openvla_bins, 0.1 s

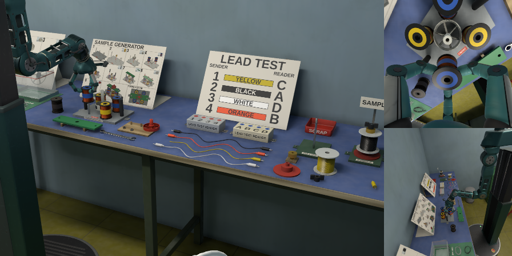R -462 -158 2110, 0 92 39, -20 38 -90, 41, tips 0 -31 137, 24 14 136, -23 14 136. Base. Camera 791, 0 -92 -39

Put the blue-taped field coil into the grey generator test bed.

128 134 131 128 128 128 45 128 128 128 128 128 128 128 128 128 128 128 128
